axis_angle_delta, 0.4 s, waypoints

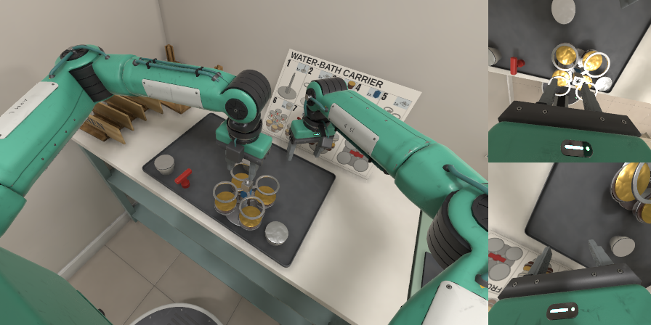R 712 -52 115, 0 0 -100, -68 73 0, 76. L 516 44 178, 0 -1 -100, 6 -100 1, 48. Base. Camera 216 -126 628, 55 30 -77, 54 -84 6

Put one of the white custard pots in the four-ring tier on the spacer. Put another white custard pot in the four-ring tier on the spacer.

right position: -3.4 8.9 -0.4; rotation: -0.72 -0.19 0.67 0.1
left position: -1.6 14.7 -1.5; rotation: 0.02 0.01 1.00 22.0; gripper: 7.6
base: 0.0 0.0 0.0
